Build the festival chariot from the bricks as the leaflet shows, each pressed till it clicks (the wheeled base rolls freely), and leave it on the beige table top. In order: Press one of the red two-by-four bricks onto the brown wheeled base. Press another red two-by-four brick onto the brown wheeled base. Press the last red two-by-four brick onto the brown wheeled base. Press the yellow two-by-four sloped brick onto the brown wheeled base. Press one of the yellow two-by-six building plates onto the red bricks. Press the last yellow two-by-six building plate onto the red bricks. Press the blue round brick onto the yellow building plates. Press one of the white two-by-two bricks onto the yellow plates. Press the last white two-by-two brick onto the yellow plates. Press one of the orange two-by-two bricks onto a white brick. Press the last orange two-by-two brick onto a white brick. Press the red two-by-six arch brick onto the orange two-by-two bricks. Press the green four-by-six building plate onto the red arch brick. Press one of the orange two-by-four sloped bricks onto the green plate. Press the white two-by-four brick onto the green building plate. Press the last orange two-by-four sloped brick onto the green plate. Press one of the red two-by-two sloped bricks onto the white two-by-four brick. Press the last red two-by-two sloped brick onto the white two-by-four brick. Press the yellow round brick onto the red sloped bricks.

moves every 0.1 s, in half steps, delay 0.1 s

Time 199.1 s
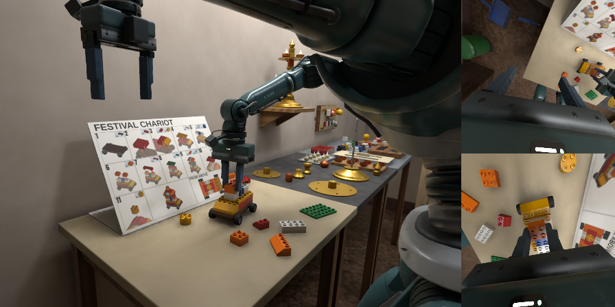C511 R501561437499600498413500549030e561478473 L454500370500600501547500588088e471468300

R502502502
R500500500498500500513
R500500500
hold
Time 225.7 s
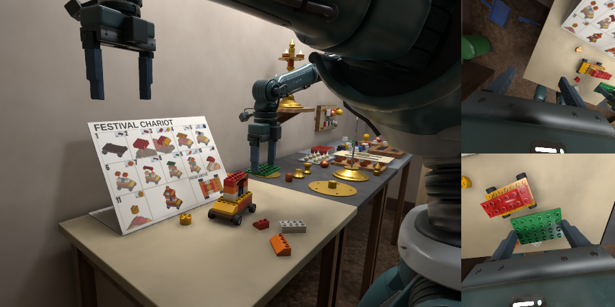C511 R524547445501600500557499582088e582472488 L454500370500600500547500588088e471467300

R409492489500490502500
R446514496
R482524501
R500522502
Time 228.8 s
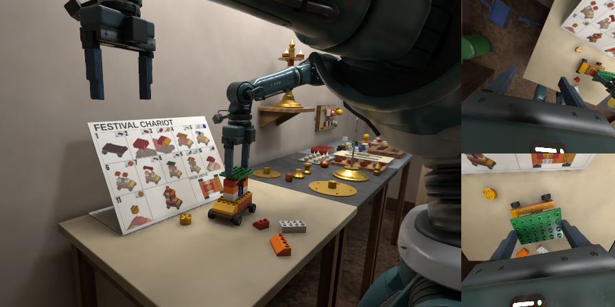C511 R505549443498600499548501588088e569476480 L454500370500600501547500588088e471467300

R500504500
R500504500
hold
hold
hold
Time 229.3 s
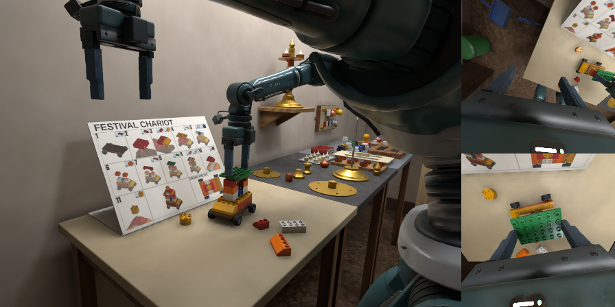C511 R505550443499600500548501588088e569476480 L454500370500600501547500588088e471467300

hold
R500502500
R500498500
R500496500
R500494500
R500496500500502500500
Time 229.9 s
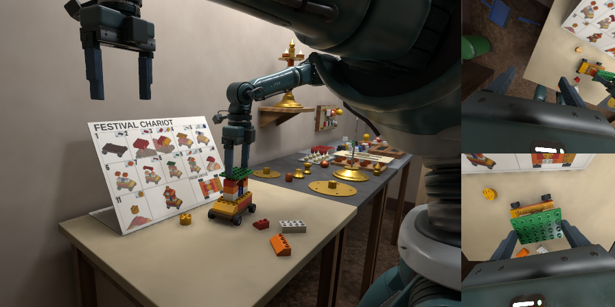C511 R505549443498600499548501588088e569476480 L454500370500600500547500588088e471467300

R498498500
R498500500
R500502500
R500506500
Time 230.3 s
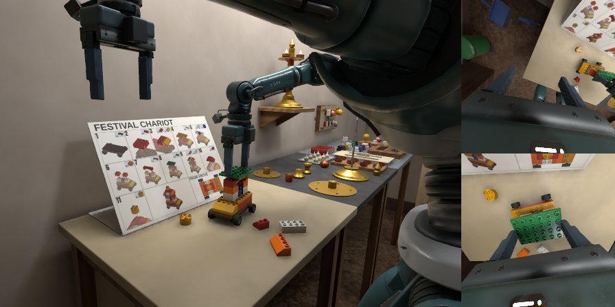C511 R505549443498600499549501587088e569475480 L454500370500600501547500588088e471467300

R500506500
R500506500
hold
hold
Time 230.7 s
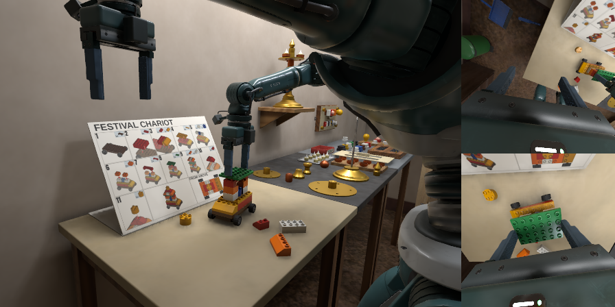C511 R505550443498600500549501587088e568476480 L454500370500600501547500588088e471467300

hold
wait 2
R500500500
R500498500
R500496500
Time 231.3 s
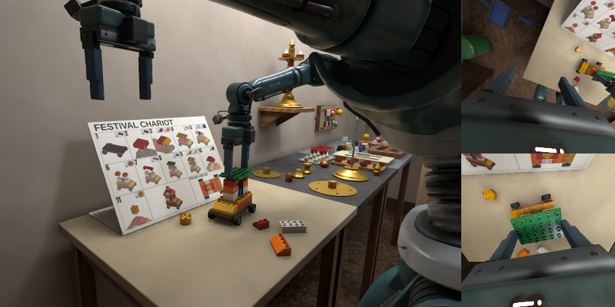C511 R505550443498600500549501587088e568476480 L454500370500600500547500588088e471467300

R500494500
hold
R500498498
R500500498500498500500
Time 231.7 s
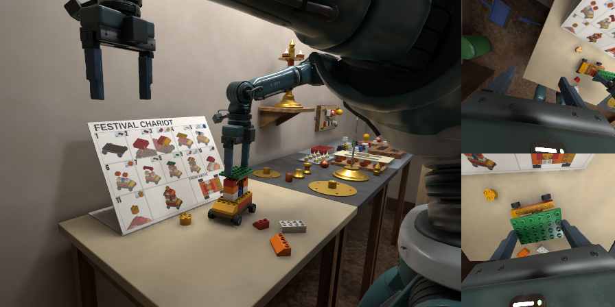C511 R505549443498600499549501587088e569476480 L454500370500600501547500588088e471467300

R500502500
R500506500
R500508500
hold
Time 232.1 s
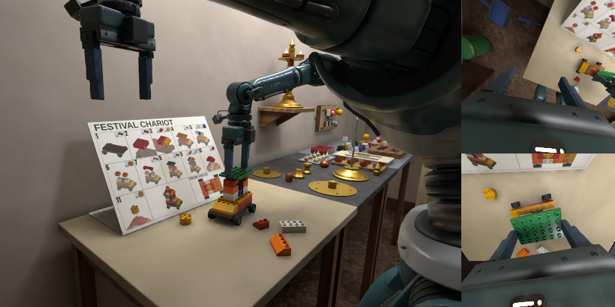C511 R505549443498600499548501588088e569476480 L454500370500600501547500588088e471467300

R500504500
hold
hold
hold
hold
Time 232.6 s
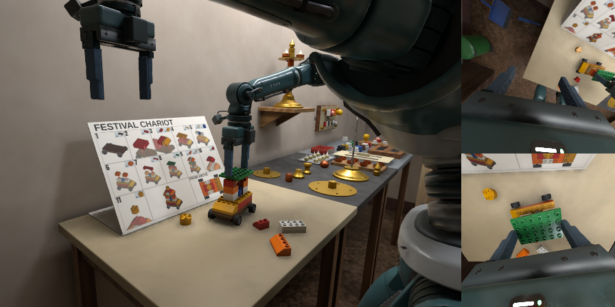C511 R505550443499600500548501588088e568476479 L454500370500600501547500588088e471467300

R500500500
R500498500
R500496500
R500494500
hold
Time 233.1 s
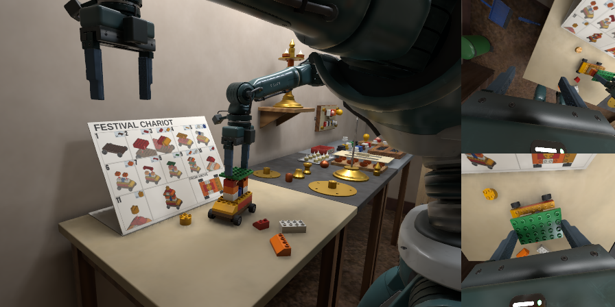C511 R505549443498600499548501588088e569476480 L454500370500600500547500588088e471467300

R502498502
R502500502
R500502500e502492500
R500506498
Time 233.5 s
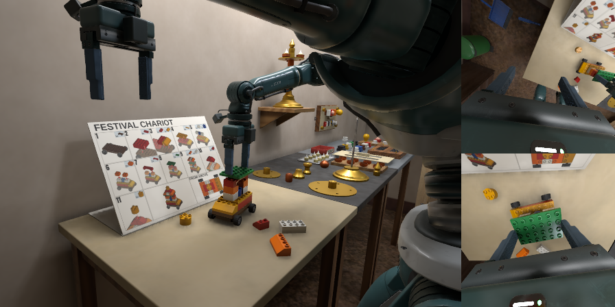C511 R505549443498600499548501588088e569476480 L454500370500600501547500588088e471467300

R500506500500502500500
R500504500
R500504500
hold
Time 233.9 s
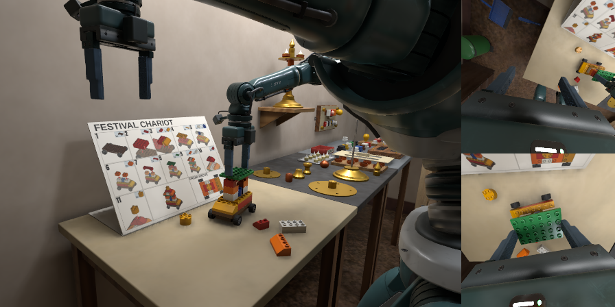C511 R505550443498600499549501587088e569475480 L454500370500600501547500588088e471468300

hold
hold
R500500500
R500498500
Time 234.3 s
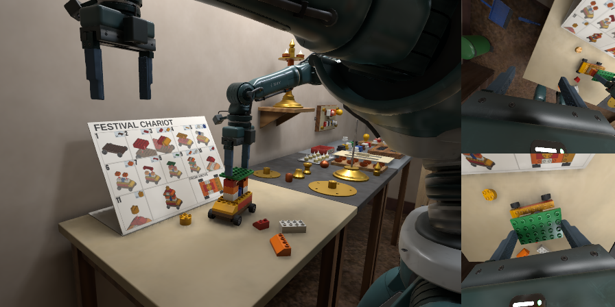C511 R505550443498600500549501587088e568475479 L454500370500600501547500588088e471468300

R500496500
R500494500
R500496502500498500500
R498498502
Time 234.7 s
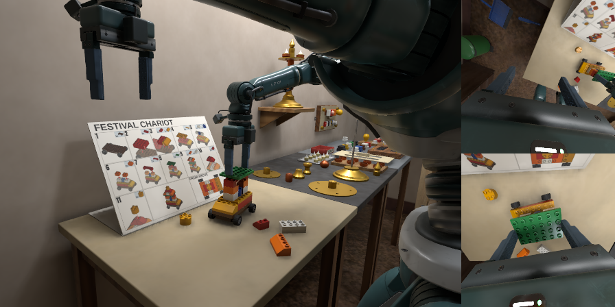C511 R505549443498600499549502587088e569475480 L454500370500600500547500588088e471468300

R498502502
R500504500
R500506500
R500506500
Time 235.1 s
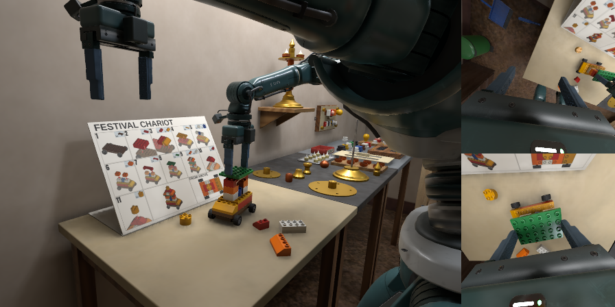C511 R505549444498600499548502588088e569475480 L454500370500600501547500588088e471468300

R500504500
R500504500
hold
hold
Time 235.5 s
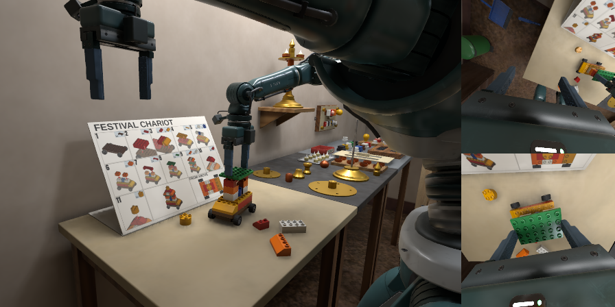C511 R505550444498600500548501588088e568475480 L454500370500600501547500588088e471468300

hold
R500502500
R500498500
R500496500
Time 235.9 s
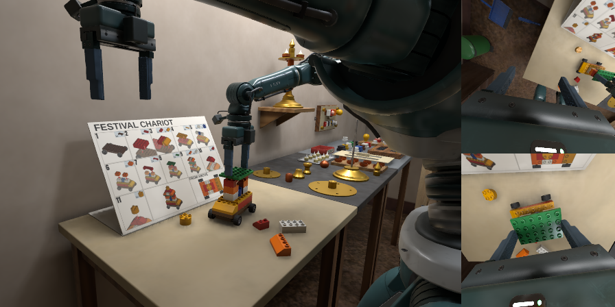C511 R505550444499600500548501588088e568475479 L454500370500600501547500588088e471468300

R500494500
hold
R502498500
hold
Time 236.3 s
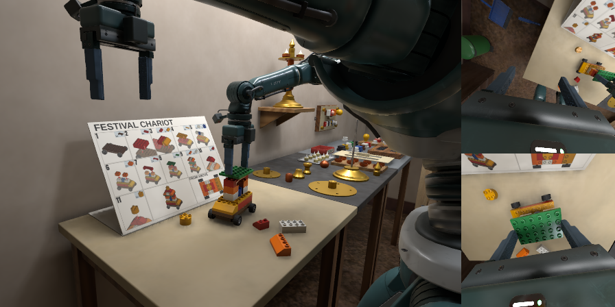C511 R505549444498600499548502588088e569475480 L454500370500600501547500588088e471468300

R500504500
R500506500
R500506500
R500504500
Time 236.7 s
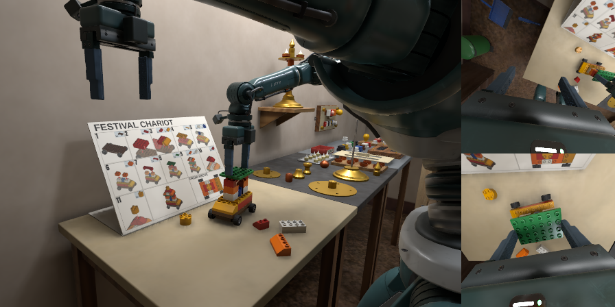C511 R505549444498600499548501588088e569475480 L454500370500600501547500588088e471468300

R500504500
hold
hold
hold
hold
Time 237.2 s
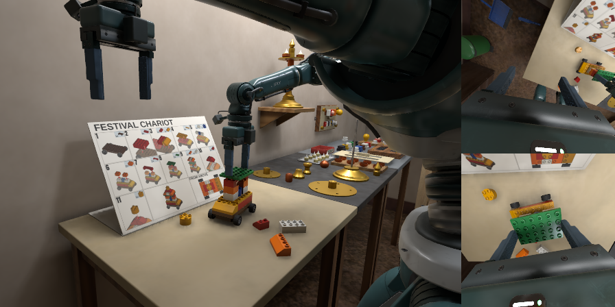C511 R505550444498600500548501588088e569475480 L454500370500600501547500588088e471468300

hold
R500500500
R500498500
R500496500
R500494500
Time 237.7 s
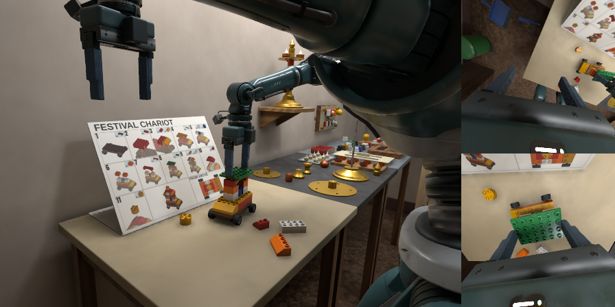C511 R505549444498600499548501588088e569475480 L454500370500600500547500588088e471468300

R500494498
hold
R500502498
R500504498
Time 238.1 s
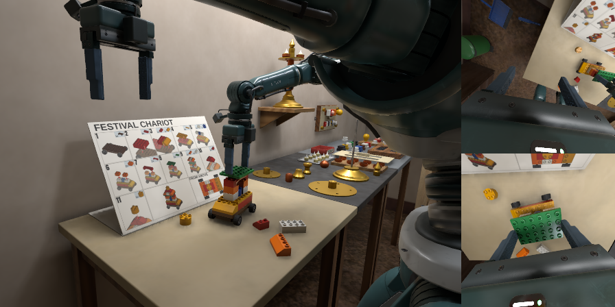C511 R505548443498600499548502588088e569475480 L454500370500600501547500588088e471468300

R500506498
R500506500
R500506500
hold
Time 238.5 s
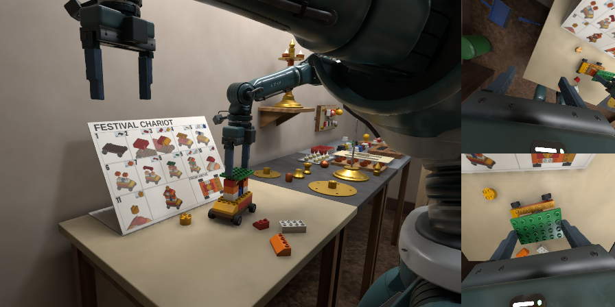C511 R505550443498600499548501588088e569475480 L454500370500600501547500588088e471468300

R500504500
hold
hold
hold
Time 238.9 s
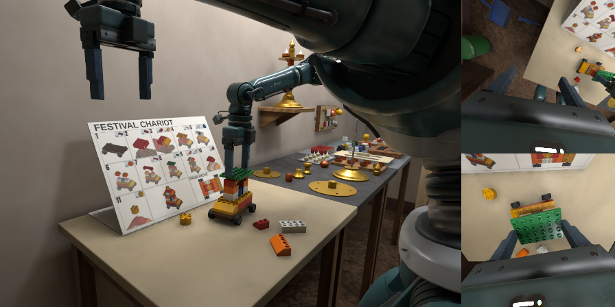C511 R505550443498600500548501588088e569475480 L454500370500600501547500588088e471468300

hold
R500500500
R500498500
R500496500
R500494500
R498494502
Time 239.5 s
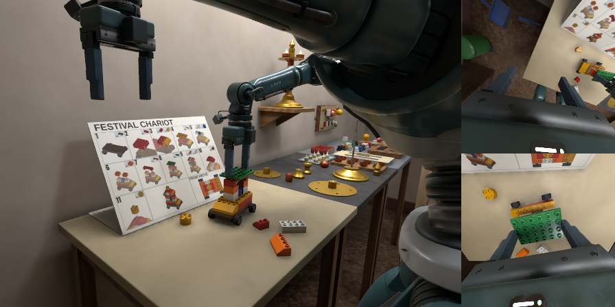C511 R505549443498600499548502588088e569475480 L454500370500600500547500588088e471468300

R498498502500502500500
R498502502
R500504500
R500506500
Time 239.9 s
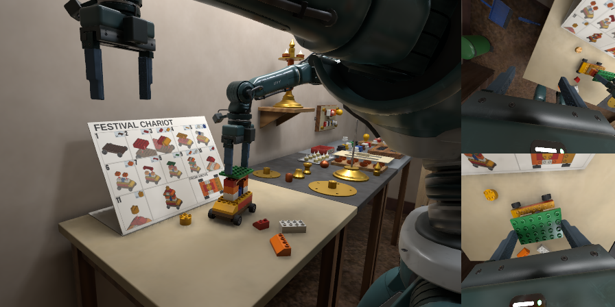C511 R505549443498600499549502587088e569475480 L454500370500600501547500588088e471468300

R500506500
R500504500
R500504500
hold
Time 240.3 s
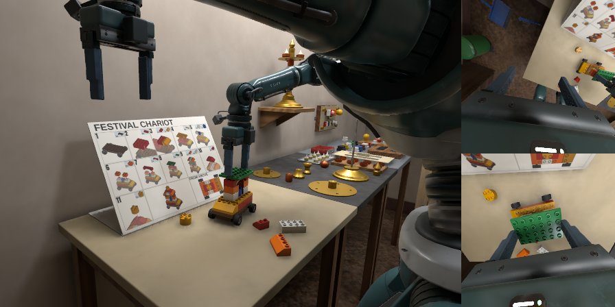C511 R505550443498600499549502587088e569475480 L454500370500600501547500588088e471468300

hold
hold
R500512500
R500522500
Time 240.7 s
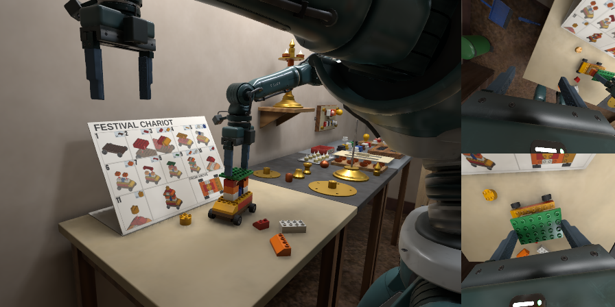C511 R505550443498600499549501587088e569475480 L454500370500600501547500588088e471468300

R500528500
R502536502
R501540504
R501540504
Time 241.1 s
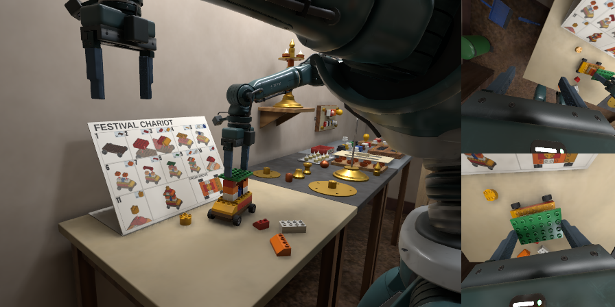C511 R504551443497600499549502587088e568476479 L454499370500600501547499588088e471468300

R503540505
R503540505
hold
hold
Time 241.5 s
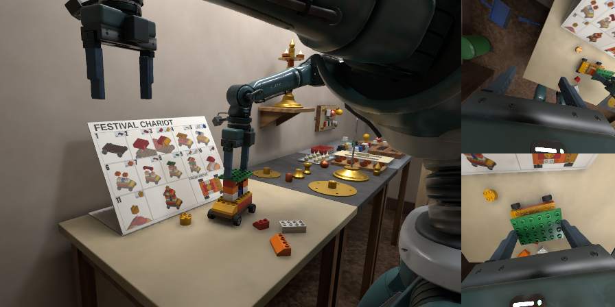C511 R504551443497600500549502587088e568476479 L454499370500600501547499588088e471468300

hold
hold
R503520505
R503506505
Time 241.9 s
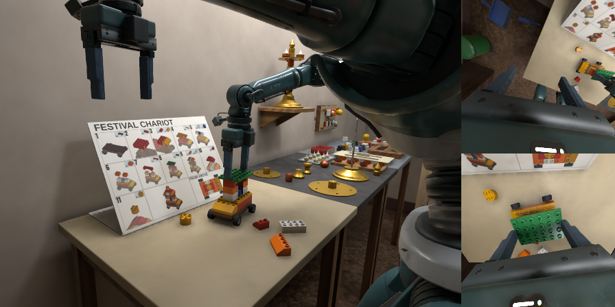C511 R504551443497600499549502587088e568476479 L454499370500600501547499588088e471468300

R502500502
R502498502500500500513
hold
R500498500
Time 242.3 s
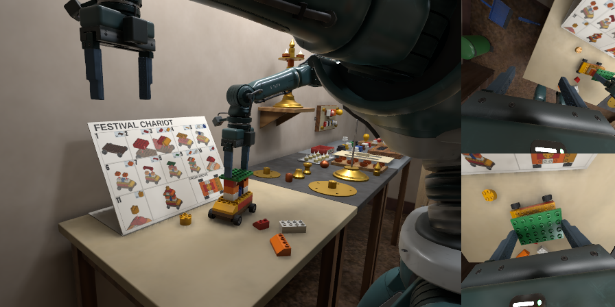C511 R504551443498600499549502587089e569476480 L454500370500600500547500588088e471468300

hold
R500496500
R500474498
R506456489500498500500
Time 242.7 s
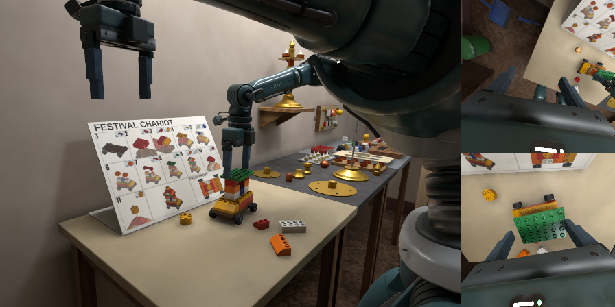C511 R505550443498600499549502587101e569476480 L454500370500600501547500588088e471468300

R525468453500490498500
R546496416500478498476
R555522397500464498500
R558540393500454498500e465512473
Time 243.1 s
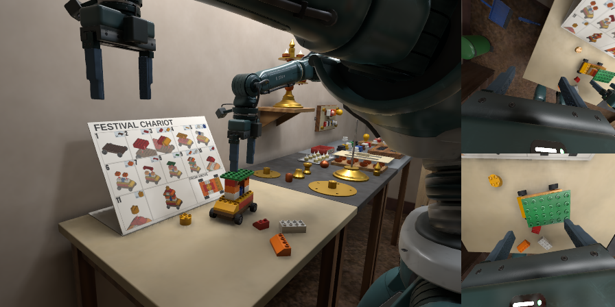C511 R510545434498600499541501591095e568472479 L454500370500600500547500588088e471468300

R557546395500452498500e459516464
R559548395500452498500e456522457 Le500498500
R557550399500456498500
R551550408498462500500
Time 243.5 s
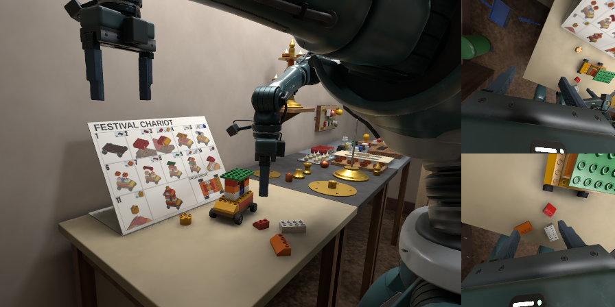C511 R522554411500600500507500600077e559476471 L454500370500600500547500588088e471468300

R538554433498476500500
R522552461
R508540483500498500500
R503522496
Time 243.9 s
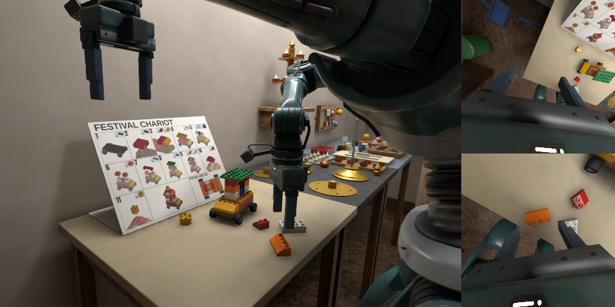C511 R530565396500600500489500599077e552484462 L454500370500600500547500588088e471467300

hold
hold
R498500500
hold
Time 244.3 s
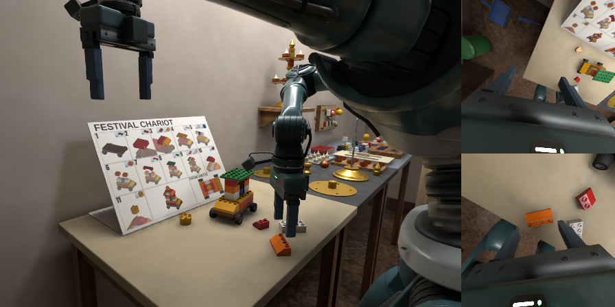C511 R530568395500600500488500599077e552486462 L454500370500600500547500588088e471467300

R500504500
R495524503
R491544505500502500500
R493554503
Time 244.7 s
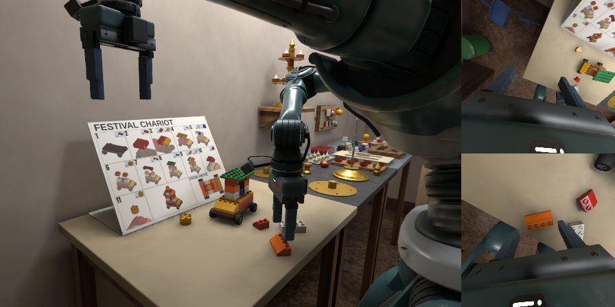C511 R529572396500600500488500599077e552487461 L454500370500600501547500588088e471467300

R498550502
R500532502
hold
R500500500
